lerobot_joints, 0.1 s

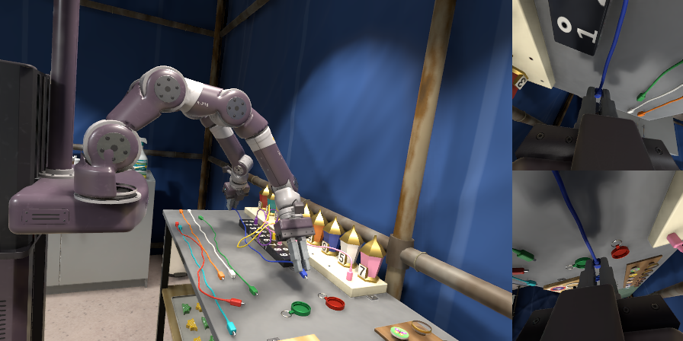R joints -6 36 48 58 -47 50 -44, 520 -269 895, 4 -56 -83, 99 -6 9, 11. L joints -3 29 53 60 -49 46 -41, 514 283 905, 8 54 -84, -98 -10 -16, 11. Torso joints 736. Base. Camera 81 -902 1223, 40 91 -12, 91 -39 12
{"right_j1.pos": -5.8, "right_j2.pos": 35.9, "right_j3.pos": 47.5, "right_j4.pos": 58.2, "right_j5.pos": -47.3, "right_j6.pos": 50.2, "right_j7.pos": -44.3, "right_grip.pos": 12, "left_j1.pos": -3.4, "left_j2.pos": 29.3, "left_j3.pos": 52.5, "left_j4.pos": 60.1, "left_j5.pos": -48.7, "left_j6.pos": 46.2, "left_j7.pos": -41.0, "left_grip.pos": 12, "t1.pos": 735.9, "forward.pos": 0.0, "left.pos": 0.0, "turn_left.pos": 0.0}

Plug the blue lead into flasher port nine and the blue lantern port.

{"right_j1.pos": -2.2, "right_j2.pos": 31.1, "right_j3.pos": 44.0, "right_j4.pos": 60.5, "right_j5.pos": -33.9, "right_j6.pos": 48.8, "right_j7.pos": -50.1, "right_grip.pos": 0, "left_j1.pos": -2.3, "left_j2.pos": 19.3, "left_j3.pos": 51.3, "left_j4.pos": 66.3, "left_j5.pos": -37.3, "left_j6.pos": 41.0, "left_j7.pos": -42.7, "left_grip.pos": 0, "t1.pos": 736.1, "forward.pos": -0.2, "left.pos": 0.0, "turn_left.pos": 0.0}
